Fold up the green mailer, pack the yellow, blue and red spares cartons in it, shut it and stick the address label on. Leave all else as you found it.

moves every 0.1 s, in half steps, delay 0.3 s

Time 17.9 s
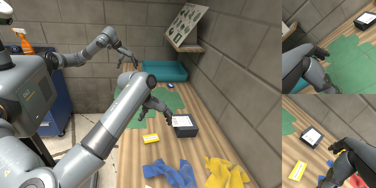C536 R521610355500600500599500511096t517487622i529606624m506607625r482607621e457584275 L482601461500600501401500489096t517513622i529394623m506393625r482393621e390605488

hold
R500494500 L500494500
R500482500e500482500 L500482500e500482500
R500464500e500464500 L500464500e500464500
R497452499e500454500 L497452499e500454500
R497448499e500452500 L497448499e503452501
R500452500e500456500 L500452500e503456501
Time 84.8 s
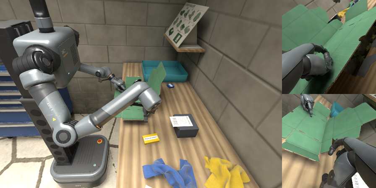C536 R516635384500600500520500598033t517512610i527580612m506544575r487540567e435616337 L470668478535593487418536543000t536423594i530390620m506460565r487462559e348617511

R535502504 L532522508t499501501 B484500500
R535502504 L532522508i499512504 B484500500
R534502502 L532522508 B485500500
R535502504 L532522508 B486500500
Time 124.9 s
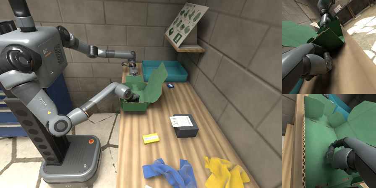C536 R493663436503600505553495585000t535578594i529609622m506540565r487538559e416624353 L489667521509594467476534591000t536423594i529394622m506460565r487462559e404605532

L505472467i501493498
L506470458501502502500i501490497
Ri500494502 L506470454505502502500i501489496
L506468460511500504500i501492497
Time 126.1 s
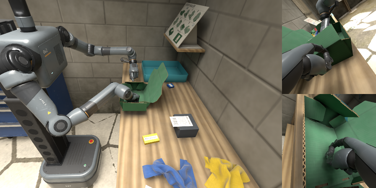C536 R493663436503600505553495585000t535578594i530610621m506540565r487538559e416624353 L490651501506598480475521594000t536423594i530388620m506460565r487462559e397604537

L501518548496500500500
L501532565493500499500i500497499
L501546567i500500501
L502528569503500501500
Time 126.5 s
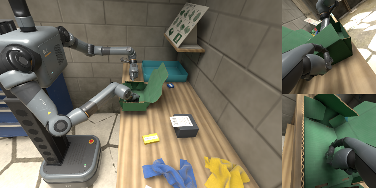C536 R493663436503600505553495585000t535578594i530610620m506540565r487538559e416624353 L490651503506598479475521594000t536423594i530387619m506460565r487462559e397604537

L500488579510500502500i500504502
L498446575512500503500i500504501
L500418550511500504500i500503501
L502402525508500503500
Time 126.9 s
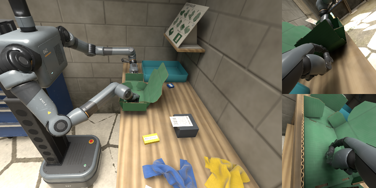C536 R493663436503600505553495585000t535578594i530610621m506540565r487538559e416624353 L489657518506597478475522594000t536423594i530386619m506460565r487462559e399604537

L504398514506500504500e498454525
L503422507
L503466503501502502500
L503498503
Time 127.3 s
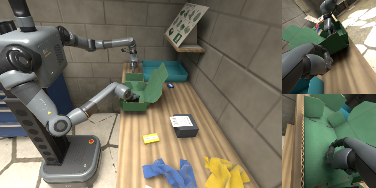C536 R493663436503600505553495585000t535578594i530610620m506540565r487538559e416624353 L489637528505599485474515595000t536423594i530390620m506460565r487462559e398596542

hold
hold
Ri499492503
L504502500
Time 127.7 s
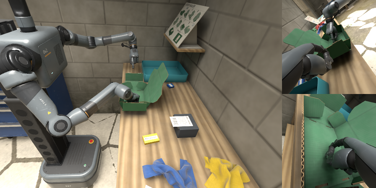C536 R493663436503600505553495585000t535578594i530610620m506540565r487538559e416624353 L489630529503599487475514596000t536423594i530390620m506460565r487462559e399591544

hold
hold
L504504500
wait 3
Lt499507508i500501501m500501504r500500501
Lt497527524i500502502m500499523r501503514
Ri499492502 Lt490564531i500503503m500473552r500490545
Lt486573520i500504502m500440552r497453559
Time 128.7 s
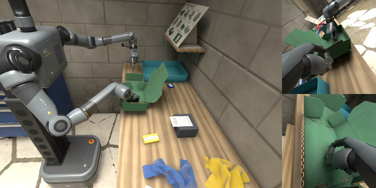C536 R493663436503600505553495585000t535578594i530610621m506540565r487538559e416624353 L489630528503599486475514596000t536423594i530390621m506460565r487462559e399591544

Lt485558504m500443532r495436544
Lt490534495m500465507r495443515
Ri499491503 Lm500482499
Lm500490499r499488498
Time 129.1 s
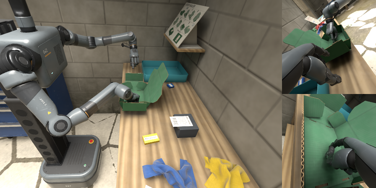C536 R493663436503600505553495585000t535578594i530610620m506540565r487538559e416624353 L489630528503599486475514596066t524490627i529394624m506421623r486437617e399591544

hold
Ri499490503 Lr500498499
hold
Ri499490504 L504500500500498500500t500493501i500501500m500502500r500501500
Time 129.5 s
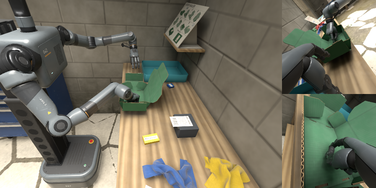C536 R493663436503600505553495585000t535578594i530610620m506540565r487538559e416624353 L489630528503599486475514596096t517512622i529396624m506394624r482394622e399591544

L506480489501486502500t500486502i499507501m500508500r501507500
L511454475501472502500t500483501i499510500m500513500r501512500
Ri499491503 L512440468503466501500t500485501i499508499m500513500r501511500
L511438467501464502500t500487500m500513500r501511500
Ri499491503 L513440466501464502500t500488500i499506499m500512500r501512500
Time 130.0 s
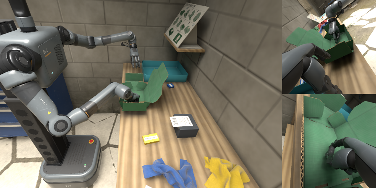C536 R493663436503600505553495585000t535578594i529609621m506540565r487538559e416624353 L489626526504599487468514594085t517503623i528403626m506399624r482398621e397590545

L513440466501464502500t500494500i499511500m500512500r501511500
L513438466501464502500t500496500i499512500m500505500r501511500
L516442467501464502500i500505500m500505500r500505500
L523444463500462500500t500502500m500500501r500504500
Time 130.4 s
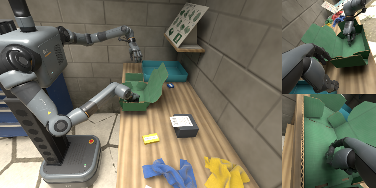C536 R493663436503600505553495585000t535578594i529610621m506540565r487538559e416624353 L492612519507599490443512581056t517486624i527412625m506416624r484414621e392587548

Ri499491502 L529448457500462500500t500494500i500503500m500503500
L542454451500464500500t499500500i500501500m500501500
Ri499492502 L556464444500464500500t500494499i500504499m500503499
Ri499491503 L569476439499466498500t500501500i500501500m500501500
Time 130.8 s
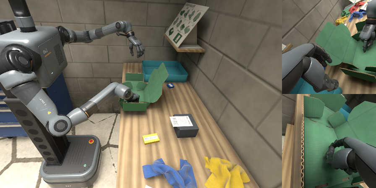C536 R493663436503600505553495585000t535578594i529610621m506540565r487538559e416624353 L495598511509599493422511562048t517485624i527420625m506420625r485422621e391581550

L579486437498470496500
L584494437498472496500
L585498436498472496500
L585498434498474496500
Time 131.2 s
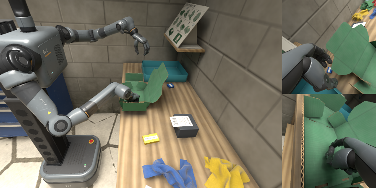C536 R493663436503600504553495585000t535578594i530610620m506540565r487538559e416624353 L507590498511599496409512540042t517482623i526423625m506423624r485422621e402578547

L583498435499474498500
L584500437499472498500
L585500436500472496500
Ri499491504 L581506436500474496500
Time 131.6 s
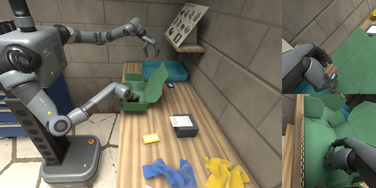C536 R493663436503600504553495585000t535578594i530610620m506540565r487538559e416624353 L525588483514599497403514521043t517483624i526423625m506423625r485422621e421579535

L571516438498476496500
L539536459499484498500
Ri499492503 L505558482502492499500
Ri499492503 L487570499500496500500
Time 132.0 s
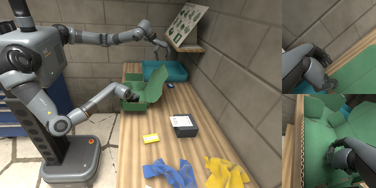C536 R493663436503600505553495585000t535578594i530610621m506540565r487538559e416624353 L541587469516599500401516501044t517483624i526423625m506423625r485422621e436576517

L481564502
L488544503
L498520501
hold
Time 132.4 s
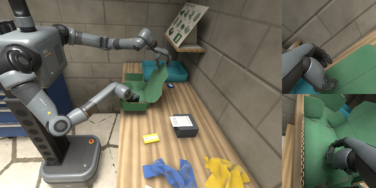C536 R493663436503600505553495585000t535578594i530610621m506540565r487538559e416624353 L542597464517599501402517495044t517483624i526423625m506423625r485422621e438581512

Ri499492502
hold
Ri499493502
Ri499491502 L501502502t500496500i500505500m500505500r500505500
L489500500501500502500t500495500
